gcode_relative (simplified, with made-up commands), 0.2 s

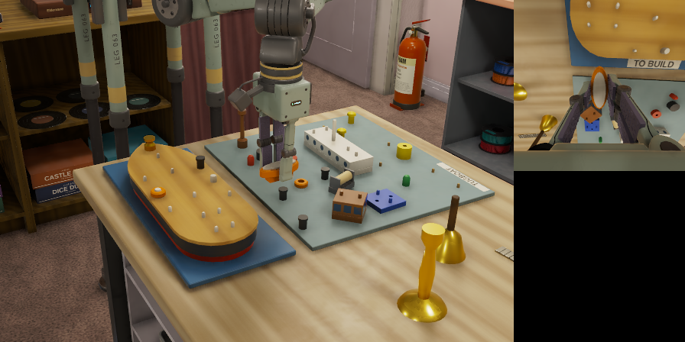R 838 -139 127, 0 0 -100, -100 3 0, 26. Base. Camera 1593 -656 587, -75 47 -46, 53 85 0

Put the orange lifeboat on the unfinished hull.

G91 G1 X6.0 Y-47.1 Z-5.0 A0.3 B0.3 C-0.8 S17.2
